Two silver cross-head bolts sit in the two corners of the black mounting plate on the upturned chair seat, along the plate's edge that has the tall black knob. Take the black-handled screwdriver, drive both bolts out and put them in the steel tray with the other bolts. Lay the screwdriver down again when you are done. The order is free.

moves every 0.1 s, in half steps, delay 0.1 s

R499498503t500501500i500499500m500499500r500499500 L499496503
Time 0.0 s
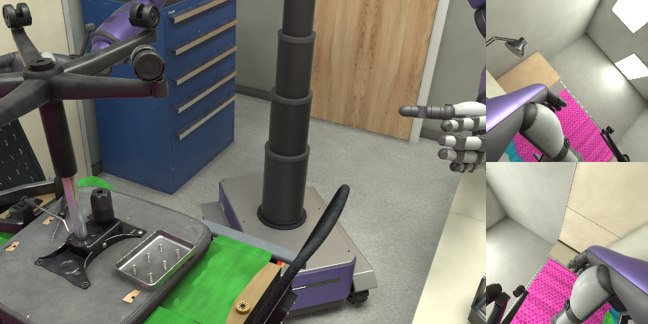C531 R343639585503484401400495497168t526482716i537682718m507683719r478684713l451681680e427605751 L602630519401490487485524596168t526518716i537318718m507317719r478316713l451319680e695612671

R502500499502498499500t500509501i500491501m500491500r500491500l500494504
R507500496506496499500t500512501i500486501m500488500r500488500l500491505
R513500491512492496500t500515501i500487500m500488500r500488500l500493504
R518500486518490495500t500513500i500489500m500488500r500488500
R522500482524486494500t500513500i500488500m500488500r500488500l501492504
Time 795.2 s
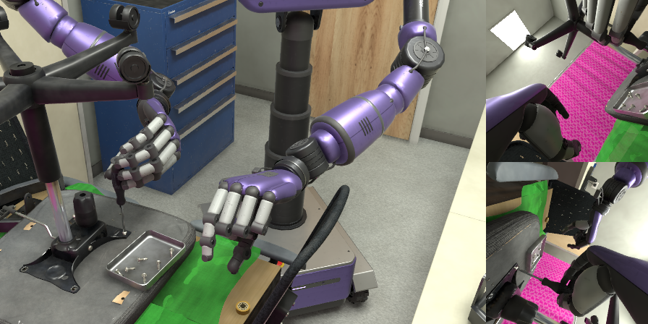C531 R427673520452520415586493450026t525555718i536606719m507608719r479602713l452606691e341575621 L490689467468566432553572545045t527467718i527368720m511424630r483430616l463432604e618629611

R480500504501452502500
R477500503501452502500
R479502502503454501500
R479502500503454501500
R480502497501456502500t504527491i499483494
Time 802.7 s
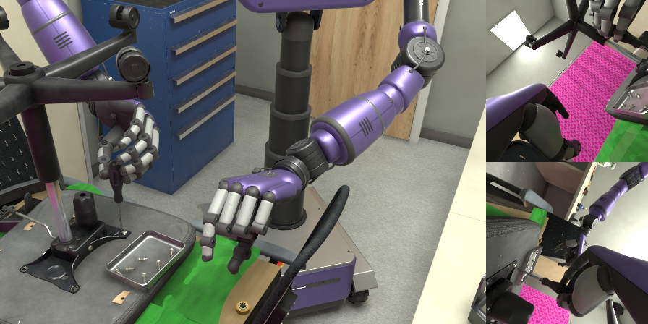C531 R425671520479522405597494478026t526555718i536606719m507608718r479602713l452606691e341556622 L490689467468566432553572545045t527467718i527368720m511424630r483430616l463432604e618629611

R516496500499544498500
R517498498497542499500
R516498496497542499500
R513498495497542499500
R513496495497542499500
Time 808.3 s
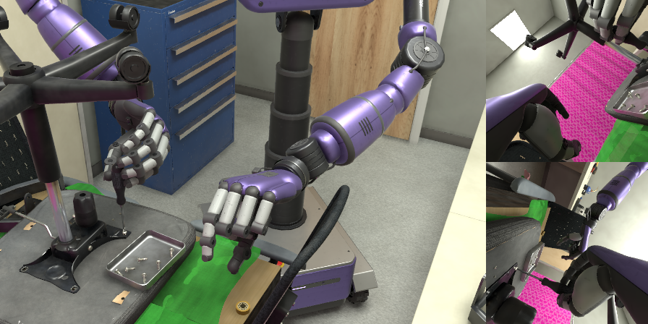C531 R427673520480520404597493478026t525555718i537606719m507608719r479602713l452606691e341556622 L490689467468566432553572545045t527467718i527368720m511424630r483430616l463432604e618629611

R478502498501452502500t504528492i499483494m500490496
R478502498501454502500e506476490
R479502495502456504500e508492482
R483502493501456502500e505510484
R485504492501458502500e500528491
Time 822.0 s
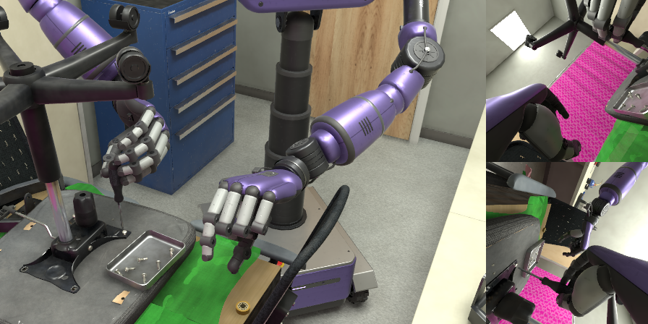C531 R425671520457521412589494455026t527555718i537607719m507608719r479602713l452606691e341572621 L490689467468566432553572545045t527467718i527368720m511424630r483430616l463432604e618629611

R514496497497540499500t502528491
R513496495497542499500e542656477
R513498495497540499500e555650471
R516496492497540499500e566648467
R512500493498538501500
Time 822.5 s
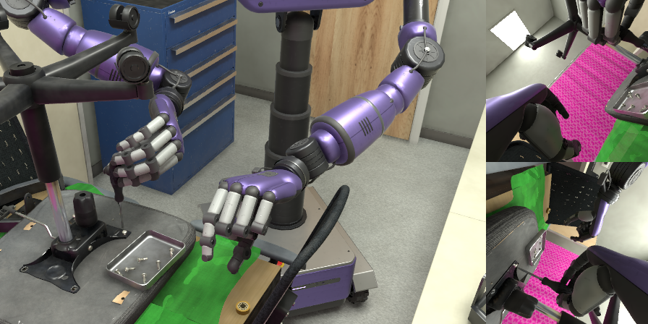C531 R426671520426522436565494424026t527555718i537607719m507608719r479602713l452606691e351608616 L490689467468566432553572545045t527467718i527368720m511424630r483430616l463432604e618629611

R511500494498534501500
R506502499498522501500
R503502501
hold
hold
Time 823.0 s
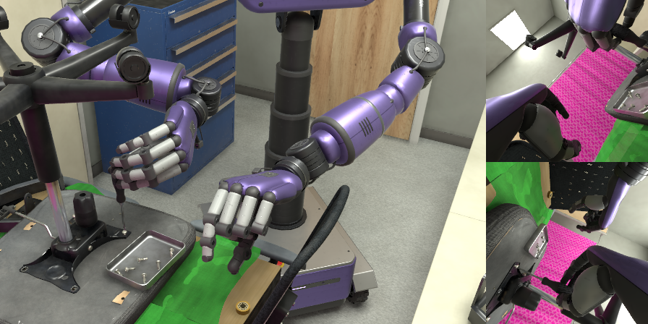C531 R428672520414522454547495412026t527555718i537607719m507608719r479602713l452606691e361624613 L490689467468566432553572545045t527467718i527368720m511424630r483430616l463432604e618629611

R498498501497498499500
hold
hold
R499502503
R499506503
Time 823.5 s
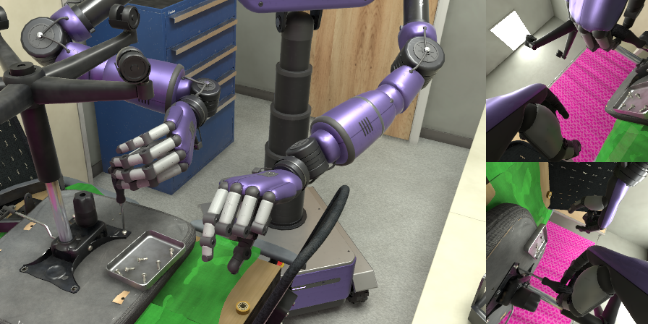C531 R427672519415521452547494412026t527555718i537607719m507608719r479602713l452606691e360624613 L490689467468566432553572545045t527467718i527368720m511424630r483430616l463432604e618629611

hold
hold
hold
R496502505500486500500
R493504508500474500500
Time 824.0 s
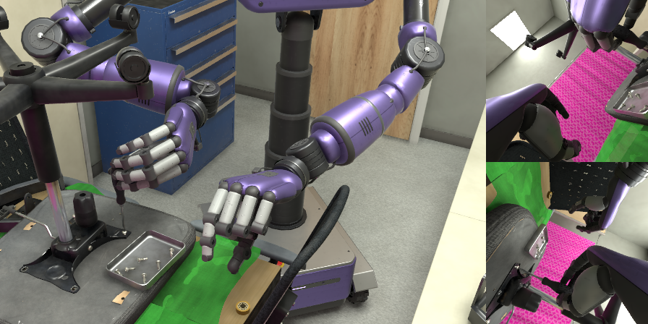C531 R428673519415521451548493413026t526555718i537607719m507608719r479602713l452606691e359622614 L490689467468566432553572545045t527467718i527368720m511424630r483430616l463432604e618629611

R489504513500464500500
R489502513500458500500
R486502512500454500500
R483502511502454499500
R482502509502454499500
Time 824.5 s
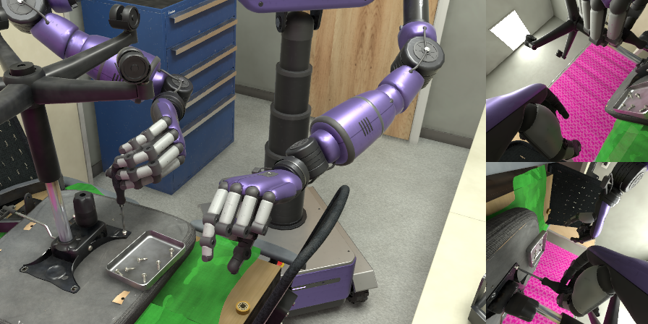C531 R427673520438520424576493436026t526555718i537607719m507608719r479602713l452606691e344589620 L490689467468566432553572545045t527467718i527368720m511424630r483430616l463432604e618629611

R481502508502452499500
R480502506503450501500
R480502504503450501500
R479502502503452501500
R478502501503452501500
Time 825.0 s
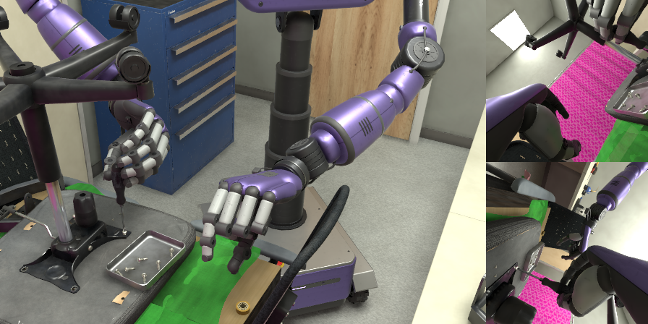C531 R426673520480520404597493478026t525555718i537606719m507609719r479602713l452606691e341555622 L490689467468566432553572545045t527467718i527368720m511424630r483430616l463432604e618629611

R478502501501452502500
R478502498501454502500e506478490
R481502494501456502500e506496486
R482502492501456502500
R485502492501458502500
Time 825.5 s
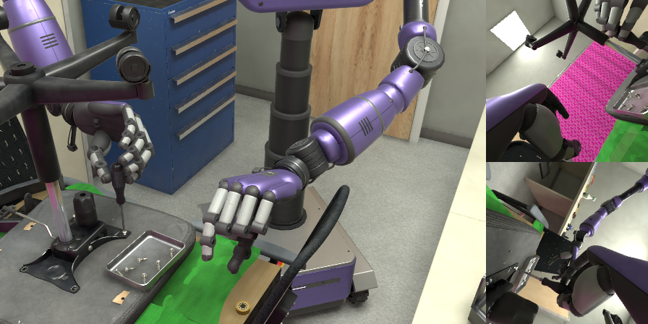C531 R425673520526520406597493525026t525555718i537607719m507609719r479602713l452606691e343546619 L490689468468566432553572545045t527467718i527368720m511424630r483430616l463432604e618629611

R486502494501464502500
R491500496499476503500
R496492497
R501486502501506502500
R505484504500516500500
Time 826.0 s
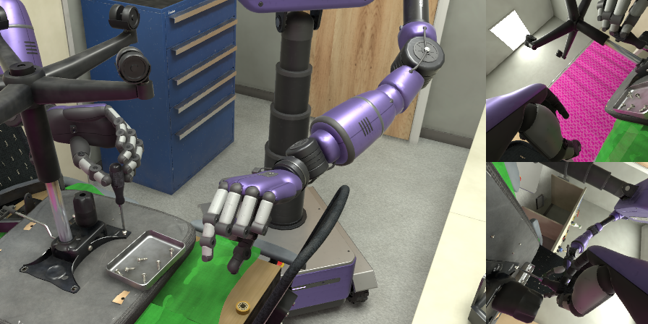C531 R423672519548521415588493548026t526555718i537607719m507608719r479602713l452606691e343548618 L490689467468566432553572545045t527467718i527368720m511424630r483430616l463432604e618629611

R509488509498526501500
R513494511498540501500
R517496511499548498500
R517496511499548498500
R517498511500546500500
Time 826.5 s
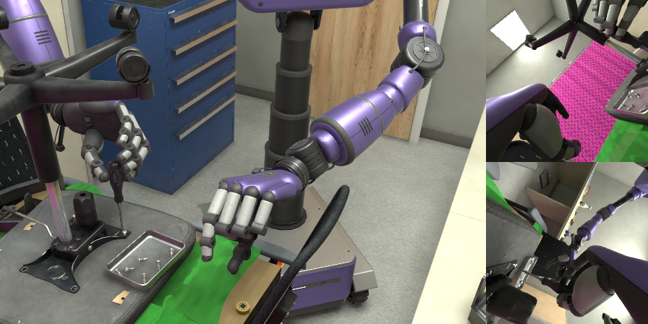C531 R424671519516521404599494516026t526555718i537607719m507608719r479602713l452606691e343544621 L490689467468566432553572545045t527467718i527368720m511424630r483430616l463432604e618629611

R518498508500546500500
R520496508499546498500
R521496505498546496500
R519498501499546498500
R518498500499544498500
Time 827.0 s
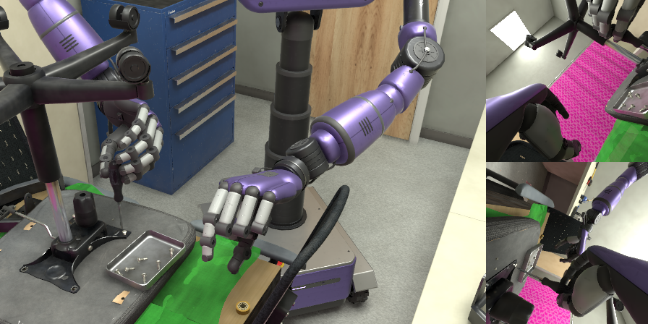C531 R425671520471521407595494469026t526555718i537607719m507608719r479602713l452606691e341561621 L490689468468566432553572545045t527467718i527368720m511424630r483430616l463432604e618629611

R517496498497542499500
R515496499497540499500
R514498497497540499500
R513498495497540499500
R512498493497540499500
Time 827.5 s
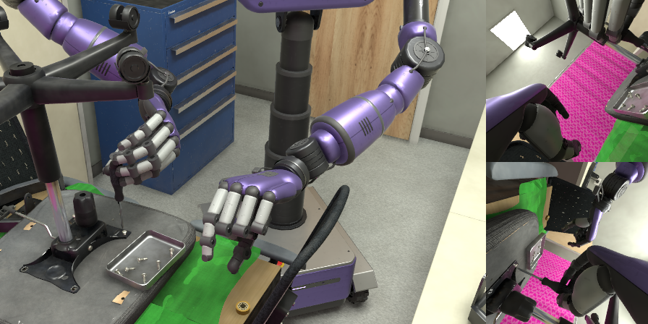C531 R426671520436522427574495433026t526555718i537607719m507608719r479602713l452606691e346596619 L490689467468566432553572545045t527467718i527368720m511424630r483430616l463432604e618629611

R512496493497540499500
R510500493497540499500
R509502495496532502500
R506502499496516502500
hold
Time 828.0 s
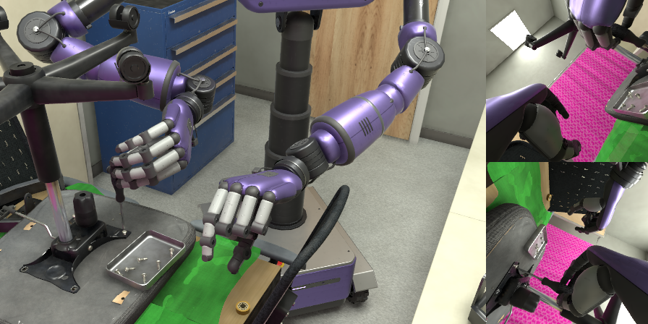C531 R427672519415522453547495412026t526555718i537607719m507608719r479602713l452606691e361625615 L490689467468566432553572545045t527467718i527368720m511424630r483430616l463432604e618629611

hold
hold
R498500501
hold
R498498501
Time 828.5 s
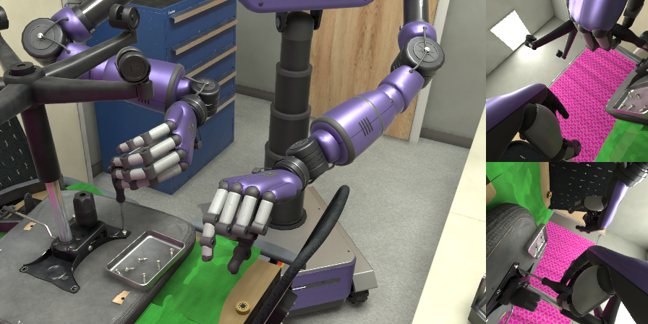C531 R427672519415521452548494412026t526555718i537607719m507608719r479602713l452606691e360625615 L490689467468566432553572545045t527467718i527368720m511424630r483430616l463432604e618629611

R499498498
R501498497
hold
hold
hold
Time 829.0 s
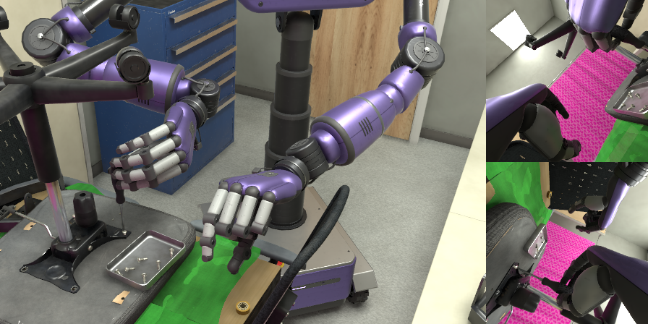C531 R427672519415521452548494412026t526555718i537607719m507608719r479602713l452606691e361625615 L490689467468566432553572545045t527467718i527368720m511424630r483430616l463432604e618629611

R499500503
R499502503
R502504504
R502504504
hold
hold
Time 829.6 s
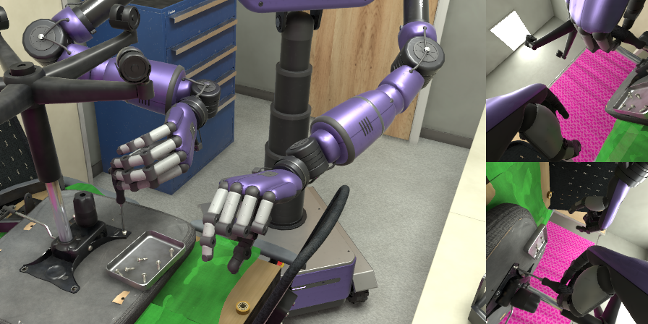C531 R428672519415521452548494412026t526555718i537607719m507608719r479602713l452606691e361625615 L490689467468566432553572545045t527467718i527368720m511424630r483430616l463432604e618629611

hold
Rt504528492m501489496
hold
R499502503
R499498503
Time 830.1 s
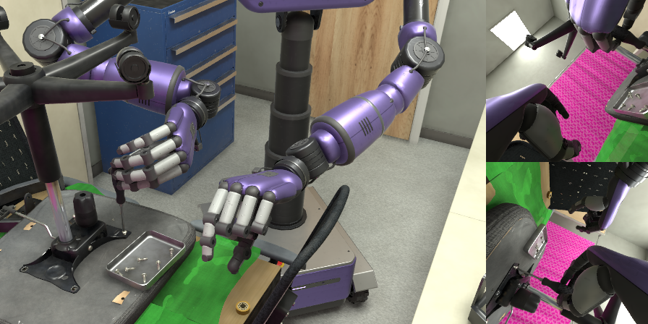C531 R428672519415521452548494412026t526555718i537607719m507608719r479602713l452606691e361625615 L490689467468566432553572545045t527467718i527368720m511424630r483430616l463432604e618629611

R499494503
hold
R501496502
hold
hold
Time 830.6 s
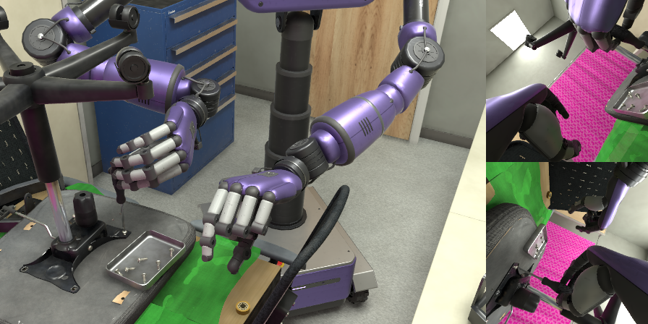C531 R428672519415521452548494412026t527555718i537607719m507608719r479602713l452606691e361625615 L490689467468566432553572545045t527467718i527368720m511424630r483430616l463432604e618629611

hold
hold
hold
R498498505
R498498508
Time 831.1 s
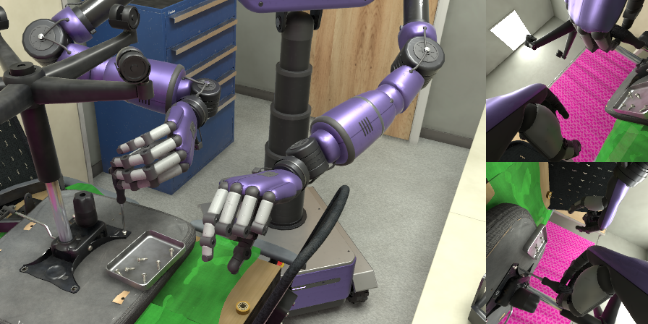C531 R428672519415521452548494412026t527555718i537607719m507608719r479602713l452606691e361625615 L490689467468566432553572545045t527467718i527368720m511424630r483430616l463432604e618629611

hold
hold
hold
R499504503
R499506503e513510486
R499506503
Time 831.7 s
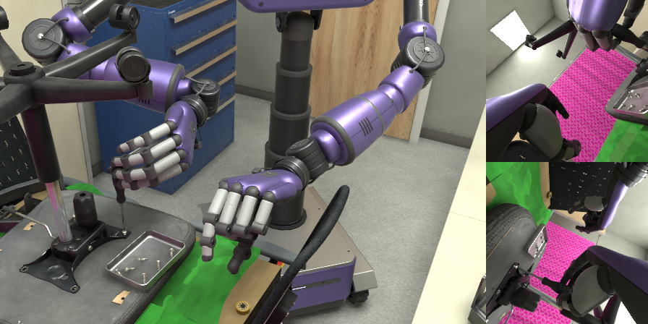C531 R428672520415521452548494412026t527555718i537607719m507608719r479602713l452606691e361625615 L490689467468566432553572545045t527467718i527368720m511424630r483430616l463432604e618629611

hold
hold
hold
hold
R496502505500488500500
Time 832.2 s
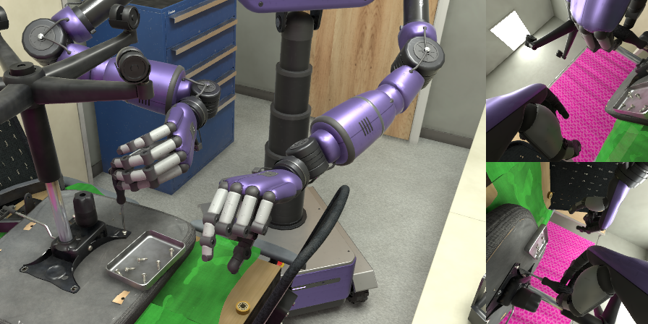C531 R428673520415521452548494412026t527555718i537607719m507608719r479602713l452606691e361625614 L490689467468566432553572545045t527467718i527368720m511424630r483430616l463432604e618629611

R493504508500474500500
R489504513500464500500
R487504514502460499500
R486504512502456499500
R483504511502456499500
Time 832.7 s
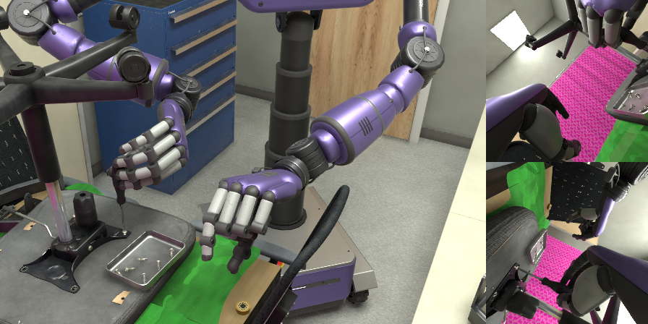C531 R427673520431520430570494429026t526555718i537606719m507608719r479602713l452606691e346598619 L490689467469566432553572545045t527467718i527368720m511424630r483430616l463432604e618629611

R482502512502454499500
R481502510502452499500
R480502506502450499500
R480502504503452501500
R477502503503452501500
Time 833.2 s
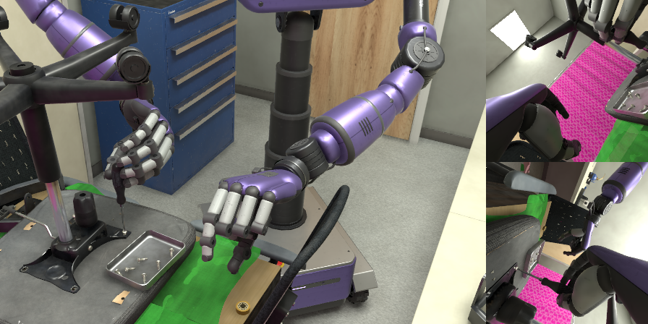C531 R427673520470520407594493468026t526555718i537606719m507608719r479602713l452606691e341561621 L490689467468566432553572545045t527467718i527368720m511424630r483430616l463432604e618629611

R476502502503452501500
R477502499503452501500
R480504497501454502500e507472487
R481504494501456502500
R481502494501456502500
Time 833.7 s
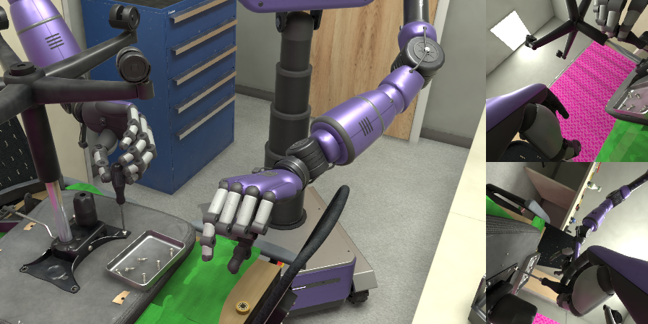C531 R425673521516520403599493515026t526555718i537606719m507608719r479602713l452606691e343546619 L490689468468566432553572545045t527467718i527368720m511424630r483430616l463432604e618629611

R483502493501458502500t505529491i498483494
R486504494501464502500
R490500494501474502500
R494492497
R500486500501504502500
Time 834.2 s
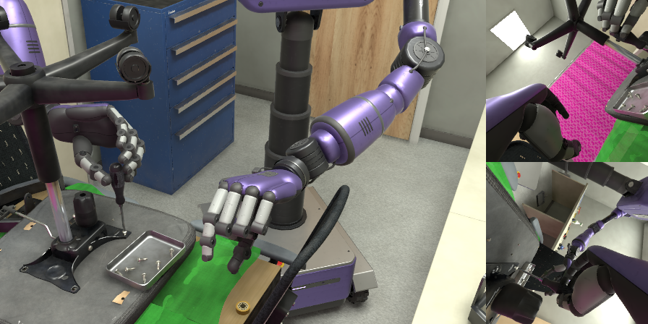C531 R423673520549521415587493548026t526555718i536607719m507608719r479602713l452606691e343548618 L490689467468566432553572545045t527467718i527368720m511424630r483430616l463432604e618629611

R507486505500516500500
R511488508500526500500
R512494510497538499500
R515496510497546499500
R517498511500548500500
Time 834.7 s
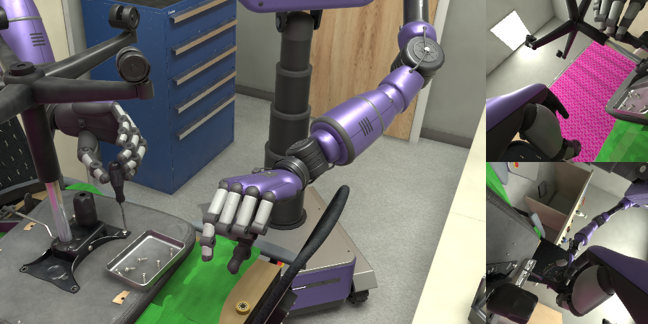C531 R424671519527521406596494527026t527555718i536607719m507607719r479602713l452606691e343543619 L490689467468566432553572545045t527467718i527368720m511424630r483430616l463432604e618629611

R519496510500548500500
R518496508499546498500
R519496506499546498500
R518498504501546497500
R520498503499546498500
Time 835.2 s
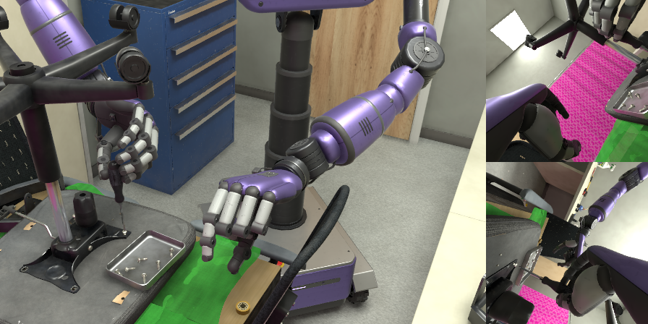C531 R425671519480521404598495479026t528555718i536607719m507607719r479602713l452606691e341555621 L490689467468566432553572545045t527467718i527368720m511424630r483430616l463432604e618629611

R519498501499544498500t502529491m500491496
R518498500499542498500
R514496497497542499500
R514496497497542499500
R513498495497540499500
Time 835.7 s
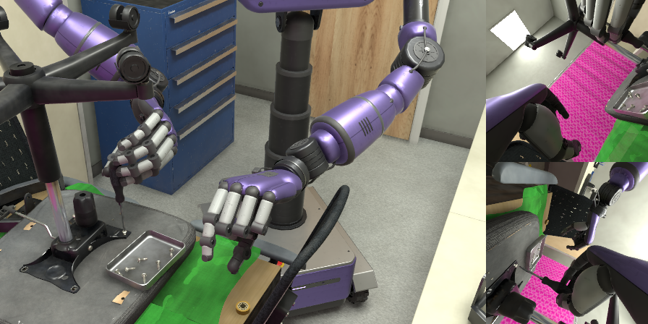C531 R426671520442522422579495439026t527555718i536607719m507607718r479602713l452606691e344588620 L490689467468566432553572545045t527467718i527368720m511424630r483430616l463432604e618629611

R512498493497538499500
R511498494497538499500
R510498493497538499500
R508502494498534501500
R506504499498520501500t501529491i499483495m501491496
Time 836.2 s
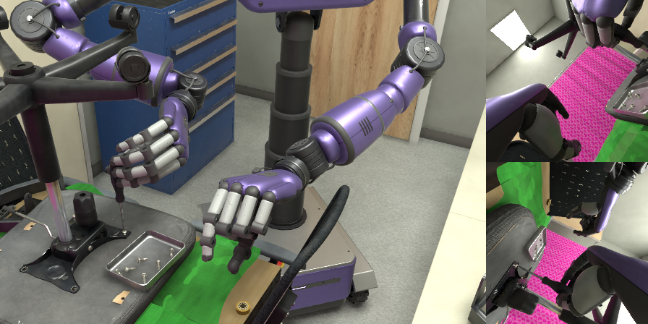C531 R427671519417522448552495415026t527555718i536607719m507607718r479602713l452606691e359622616 L490689467468566432553572545045t527467718i527368720m511424630r483430616l463432604e618629611

R504502503
hold
hold
hold
R499500507
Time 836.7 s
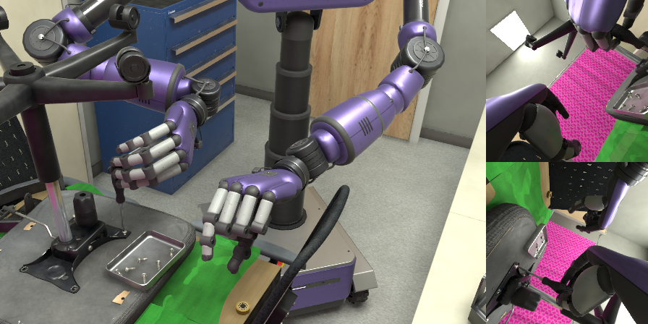C531 R427672519415522453547494412026t527555718i536607719m507607719r479602713l452606691e361625616 L490689467468566432553572545045t527467718i527368720m511424630r483430616l463432604e618629611

R499498512
R501498511
hold
R501498502498500501500
hold
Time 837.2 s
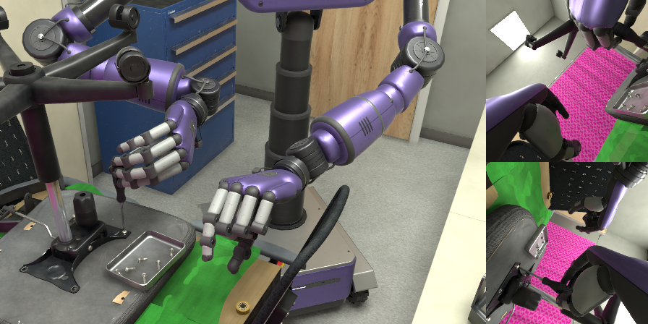C531 R428672521415522452548494412026t527555718i536607719m507607719r479602713l452606691e360626616 L490689467468566432553572545045t527467718i527368720m511424630r483430616l463432604e618629611

R499498503
hold
hold
R499500503t500528491
R500502504
R500504504
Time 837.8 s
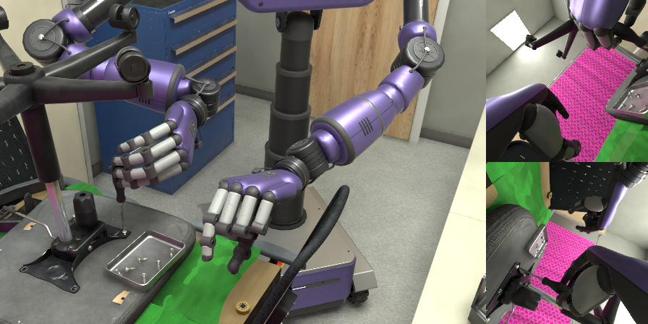C531 R428672521415521452548494412026t526555718i536607719m507608719r479602713l452606691e361626616 L490689467468566432553572545045t527467718i527368720m511424630r483430616l463432604e618629611

R499504503
hold
hold
R497502506500488500500
R491504509500474500500
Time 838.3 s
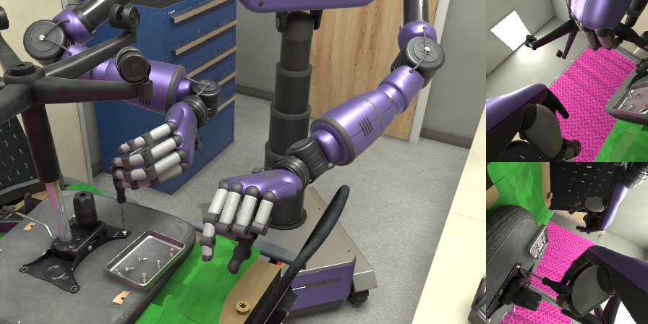C531 R428673521416521450550494414026t526555718i536607719m507608719r479602713l452606691e359624617 L490689467468566432553572545045t527467718i527368720m511424630r483430616l463432604e618629611

R486504512500464500500
R484502513502458499500
R483502511503456501500
R482502509503458501500
R481502508502458499500
